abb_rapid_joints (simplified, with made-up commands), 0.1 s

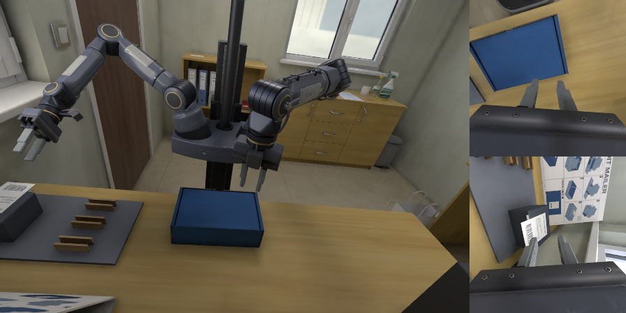R joints 107 41 70 102 34 14 -14, 456 -560 167, 89 0 -46, 46 1 89, 35. L joints 3 52 46 69 -51 87 25, 553 70 205, 0 0 -100, 32 95 -1, 32. Torso joints 485. Base. Camera 999 -25 560, -85 8 -53, 2 99 12
T_ROB_R: MoveAbsJ [107.4,40.8,69.5,102.3,34.1,13.9,-14.4], v10, fine, tool0;
T_ROB_R: g_MoveTo 35.1;
T_ROB_L: MoveAbsJ [3.3,52.2,46.1,68.6,-51.1,86.9,24.8], v10, fine, tool0;
T_ROB_L: g_MoveTo 32.0;
Set_torso [485.4];
Set_base [0.0,0.0,0.0];

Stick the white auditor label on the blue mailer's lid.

T_ROB_R: MoveAbsJ [110.0,53.0,74.6,102.2,31.7,11.2,-22.0], v500, fine, tool0;
T_ROB_L: MoveAbsJ [3.2,52.2,46.1,68.6,-51.1,87.0,24.9], v10, fine, tool0;
